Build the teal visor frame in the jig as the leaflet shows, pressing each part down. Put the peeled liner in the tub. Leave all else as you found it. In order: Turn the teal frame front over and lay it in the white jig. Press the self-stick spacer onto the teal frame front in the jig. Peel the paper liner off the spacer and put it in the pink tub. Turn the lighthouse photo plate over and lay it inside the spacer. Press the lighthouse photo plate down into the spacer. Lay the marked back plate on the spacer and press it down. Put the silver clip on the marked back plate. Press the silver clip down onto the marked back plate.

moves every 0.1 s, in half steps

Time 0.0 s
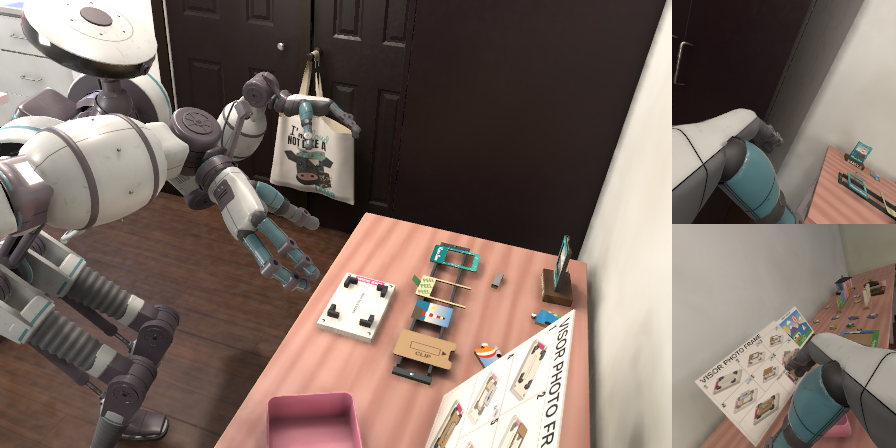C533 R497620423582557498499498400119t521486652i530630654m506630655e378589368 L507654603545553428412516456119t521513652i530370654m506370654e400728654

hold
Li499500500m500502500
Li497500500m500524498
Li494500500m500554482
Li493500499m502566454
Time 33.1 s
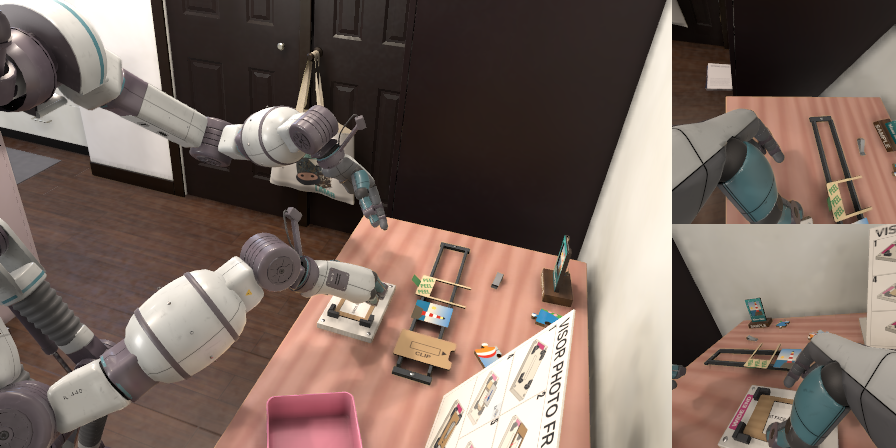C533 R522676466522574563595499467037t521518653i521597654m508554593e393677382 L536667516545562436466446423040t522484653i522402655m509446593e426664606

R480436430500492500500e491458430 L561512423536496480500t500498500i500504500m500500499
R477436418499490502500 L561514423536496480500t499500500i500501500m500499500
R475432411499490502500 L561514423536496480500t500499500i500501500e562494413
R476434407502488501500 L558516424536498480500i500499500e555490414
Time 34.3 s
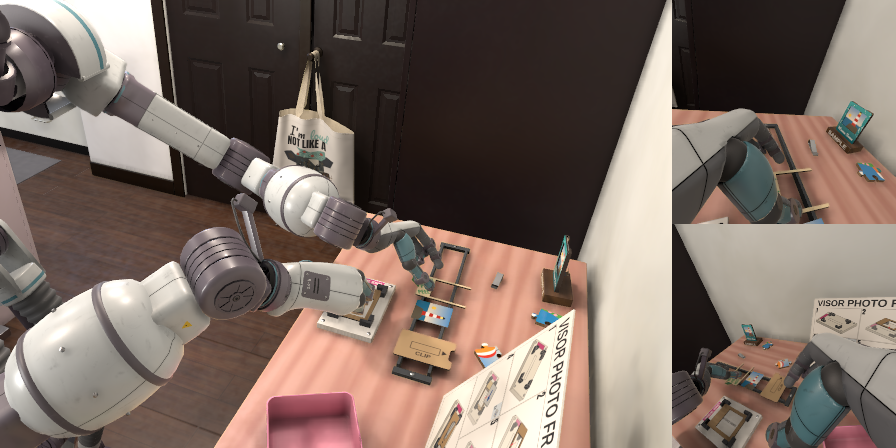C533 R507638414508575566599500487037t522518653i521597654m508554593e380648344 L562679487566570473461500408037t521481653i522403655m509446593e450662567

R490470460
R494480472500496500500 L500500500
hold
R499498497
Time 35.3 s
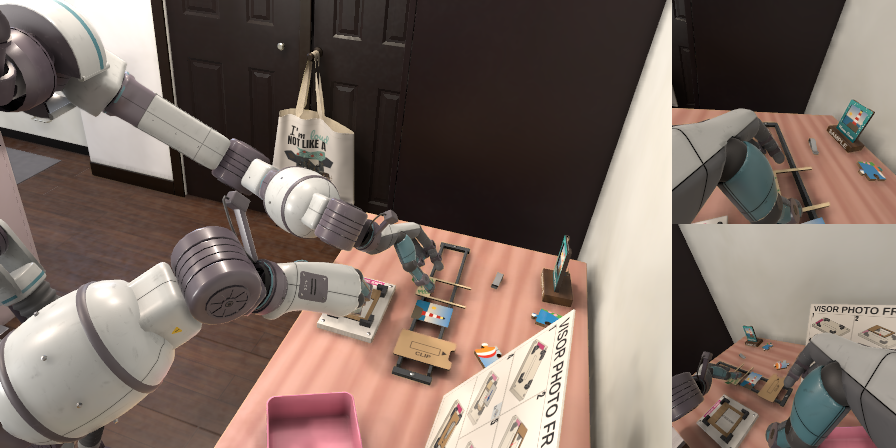C533 R506634409507575566599500490037t522518653i521597654m508554593e378645342 L563680487565571473461500408037t521481653i522403655m509446593e450662566

L512526498e500502494
L509526499e500502496
L504520500e499502497
L500514500
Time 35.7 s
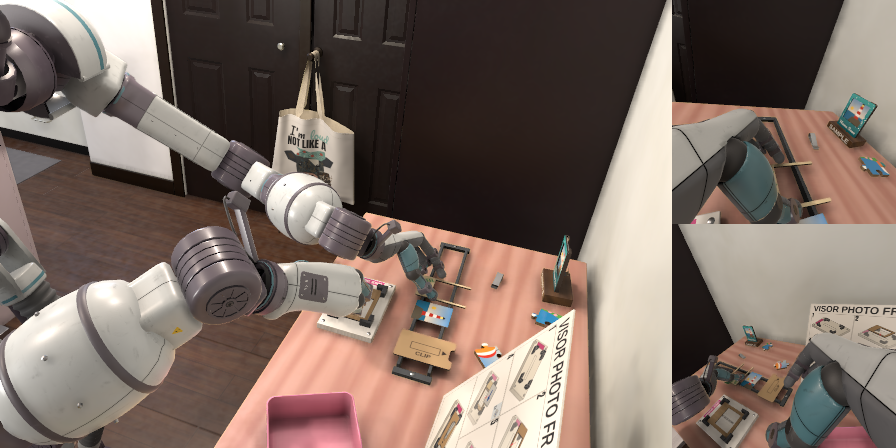C533 R506634409507575566599500490037t522518653i521597654m508554593e378645342 L565685486565571473461500408037t521481653i522403655m509446593e449663565

L500508500
hold
Li499500500
hold
Lt499500500
Lt499498500i500502500
L500504500t499495500i500505500
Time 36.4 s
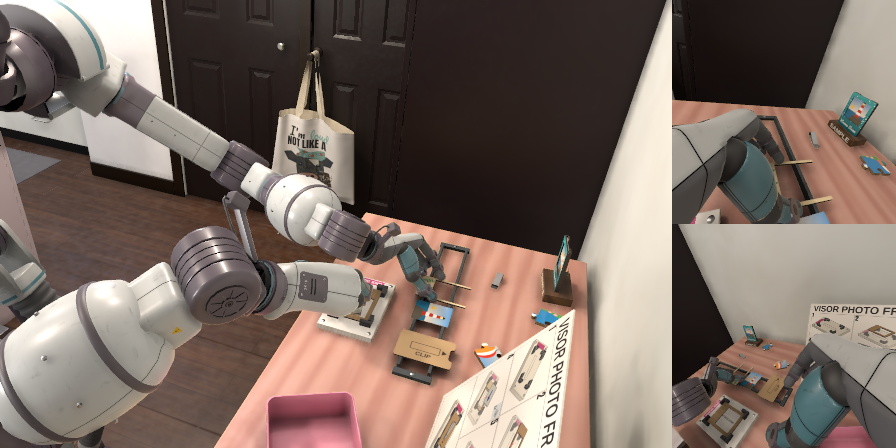C533 R506634409507575566599500490037t522518653i521597654m508554593e378645342 L564686486565571473461500408036t522481653i521403655m509446593e449663565

Lt500492500i501508500
Lt500489500i501511500
Lt499497500i500503500m500500499
L500506500t499496499i500506499m500500497
Lt499493498i501509498m500501496
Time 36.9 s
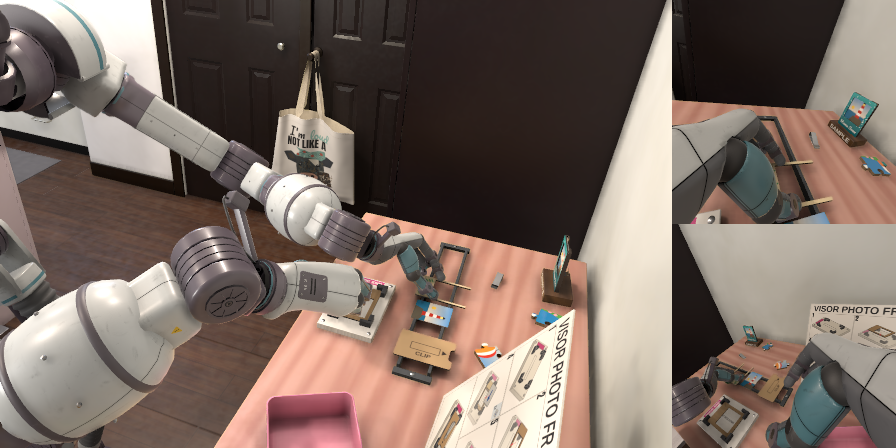C533 R506634409507575566599500490037t522518653i521597654m508554593e378645342 L564686487566570473461500408028t523476654i522408655m509446592e449663565

Lm500500496
Lm500500496
Lm500500496
L501502498m500500496
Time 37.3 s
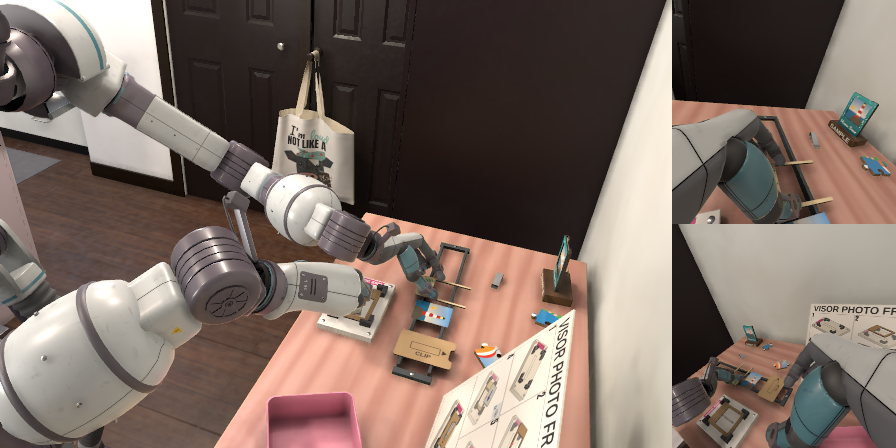C533 R506634409507575566599500490037t522518653i521597654m508554593e378645342 L564686487566570473462500408028t523476653i522408655m509446587e449663565

L500496500
L498486499500502500500m500500496
L496476500500506500500
L491470501500512500500m500500496
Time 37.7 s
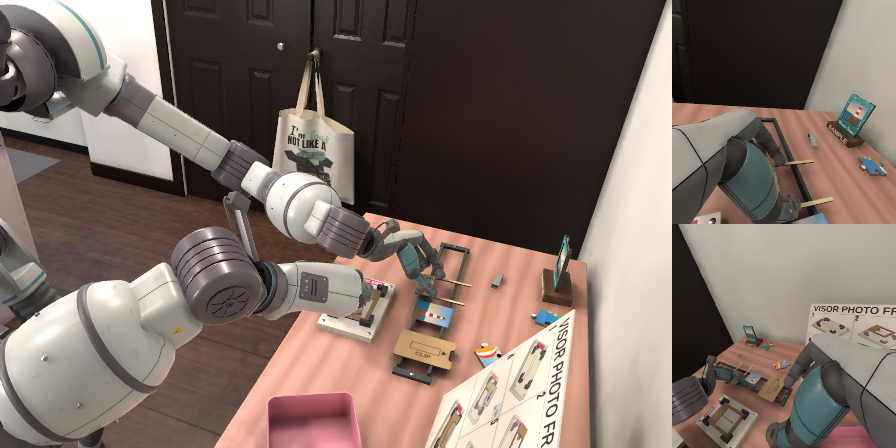C533 R506634409507575566599500490037t522518653i521597654m508554593e378645342 L564683486565571472460500408029t522476653i522408655m509446582e449663566

L485472500500518500500
L480478501498524499500m500499498e492488553
L477482504498530499500e489486567
L473488502499536502500e484486573
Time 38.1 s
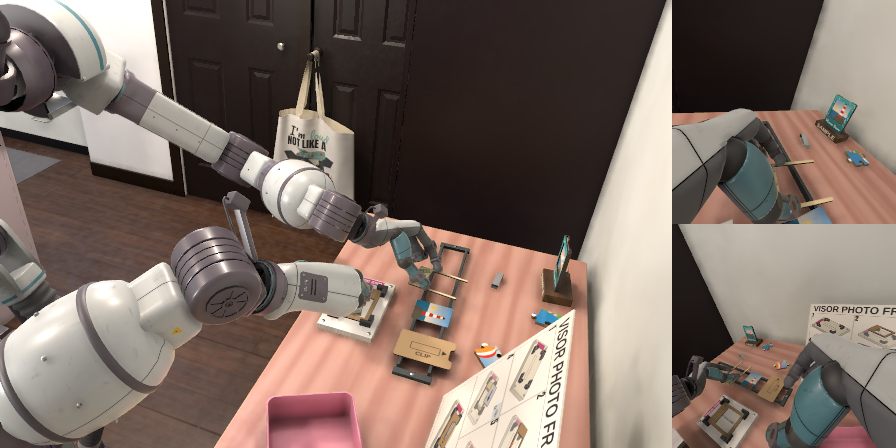C533 R506634409507575566599500490037t522518653i521597654m508554593e378645342 L560678486560570462446500416029t522476653i522408655m509445579e448661576

L470494501499538502500e480486574
L470496501500540500500e478482573
L470496501500540500500e478478571
L470498501499540502500e481474570
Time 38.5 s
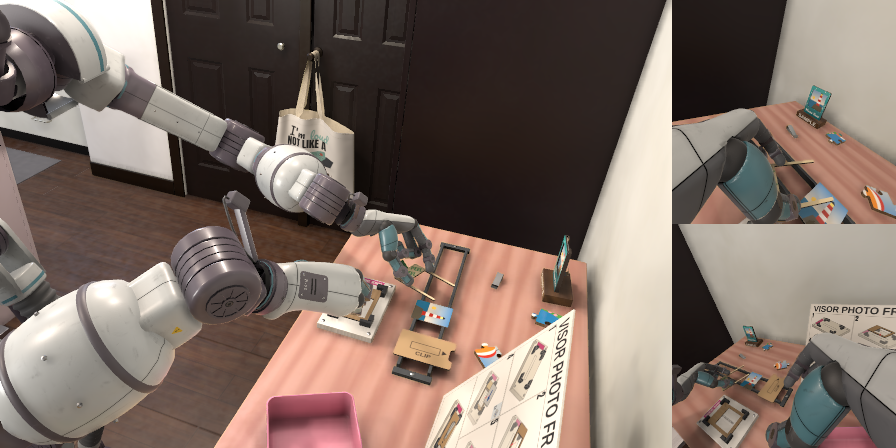C533 R506634409507575566599500490037t522518653i521597654m508554593e378645342 L553677485547571447425501434029t522476653i522408655m509445579e444657590

L470496501497540501500e483472566
L471496502497540501500e484468562
L470496501500540500500
L471494502500540500500
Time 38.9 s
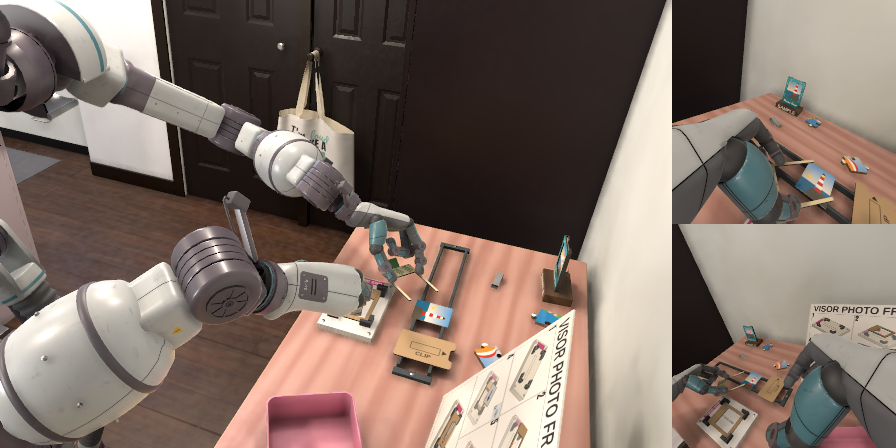C533 R506634409507575566599500490037t522518653i521597654m508554593e378645342 L546676485531571437410501457029t522476653i522408655m509445579e441651603

L470496499499540502500
L472496500497540501500
L472496500497540501500
L472496500499540502500e505444536
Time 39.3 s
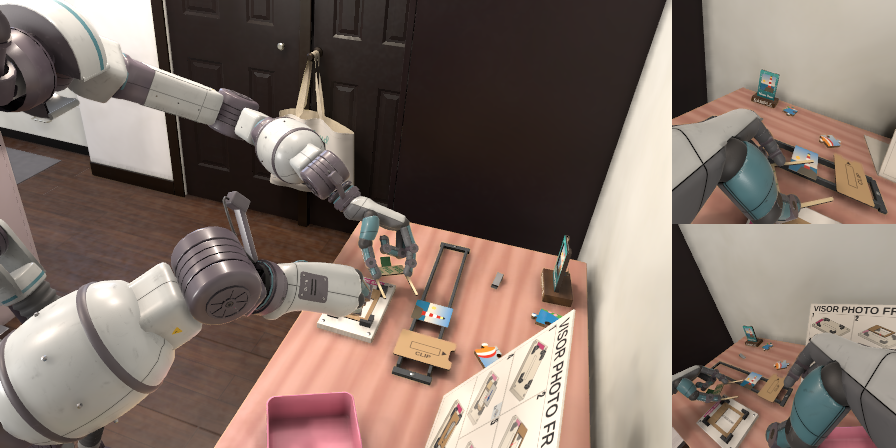C533 R506634409507575566599500490037t522518653i521597654m508554593e378645342 L539675484512571430401500483029t522476653i522408655m509445579e439644611

L471496497499540502500e509440532
L473494498500540500500
L475496499500540500500
L475496499499538502500
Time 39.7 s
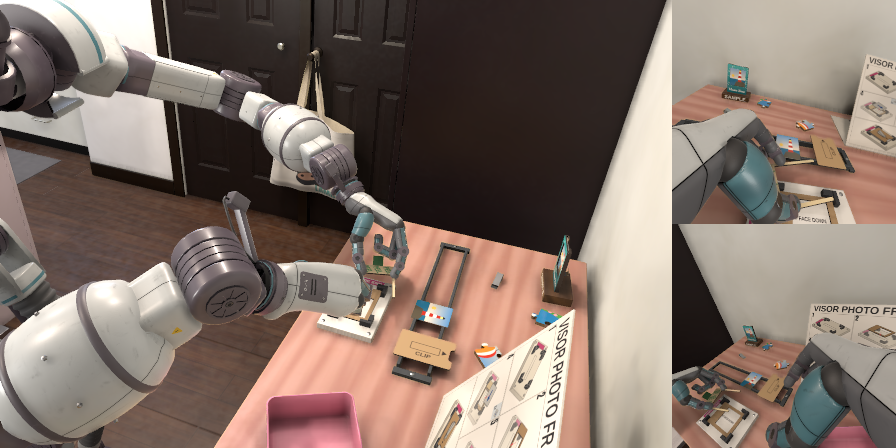C533 R506634409507575566599500490037t522518653i521597654m508554593e378645342 L532675483492571430401500511029t522476653i522408655m509445579e441633617

L477500499499536502500
L480502496497530501500
L486504497498522499500
L490506498500516500500
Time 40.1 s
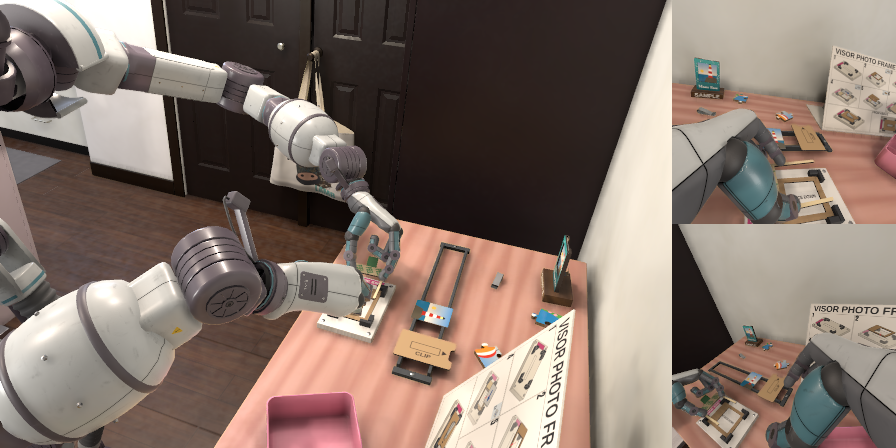C533 R506634409507575566599500490037t522518653i521597654m508554593e378645342 L527675483478571433405501532029t522476653i522408655m509445579e442628617

L494508500500510500500
hold
hold
hold
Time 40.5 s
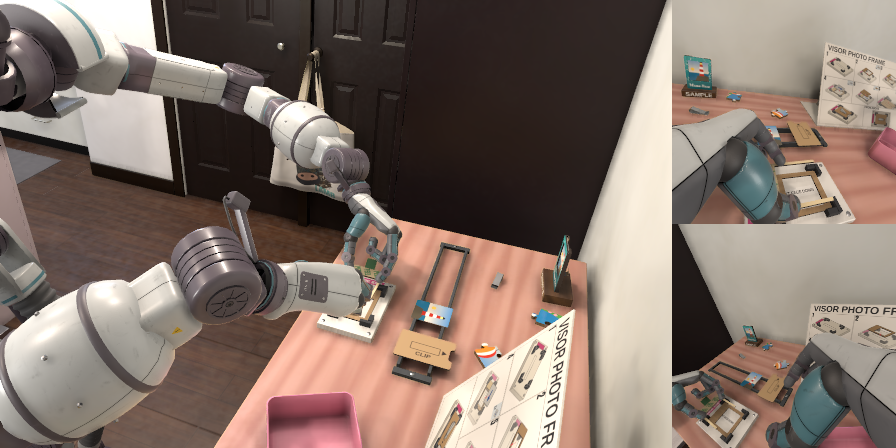C533 R506634409507575566599500490037t522518653i521597654m508554593e378645342 L526676483475571434407501536029t522476653i522408655m509445579e443629617

hold
L498508493502500501500
L495516485504498500500
L494526476507498498500
